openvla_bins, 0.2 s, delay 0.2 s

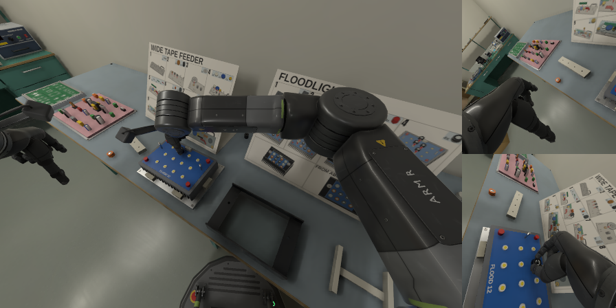R -173 -19 508, 1 64 77, -48 -68 56, 6, tips 16 30 124, 16 59 126, 6 45 63, -10 43 56, -22 41 51. L -422 22 385, -1 62 78, 59 64 -50, 70, tips 15 12 123, 15 -103 125, 6 -43 76, -10 -40 66, -22 -40 59. Base. Head 4 42. Camera 451, -1 -64 -77

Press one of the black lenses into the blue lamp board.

128 127 127 128 128 128 23 128 124 129 128 133 129 128 128 128 128 128 128 128 128 128 128 128 128 128 128 128 187 128 128 128 128 128 128 128 128 128 128 128 128 128 128 128 128 128 128 128 128
